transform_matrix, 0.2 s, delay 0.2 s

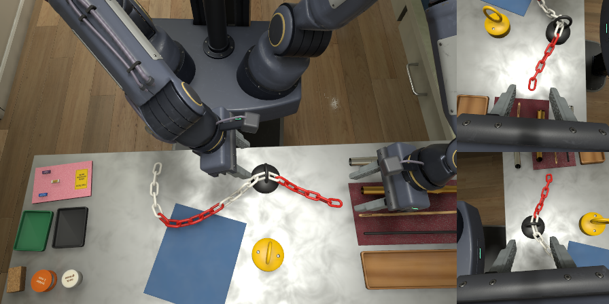R 362 97 937, -4 45 -89, 99 10 1, 55. L 403 328 904, 4 -48 -88, -100 -9 0, 55. Camera 600 118 1547, -38 -8 -92, -8 100 -5
right matrix: -0.093 0.995 -0.040 0.362 0.888 0.101 0.449 0.097 0.450 0.006 -0.893 0.937; gripper: 0.055
left matrix: 0.081 -0.996 0.042 0.403 -0.875 -0.091 -0.475 0.328 0.477 0.002 -0.879 0.904; gripper: 0.055

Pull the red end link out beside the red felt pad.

done
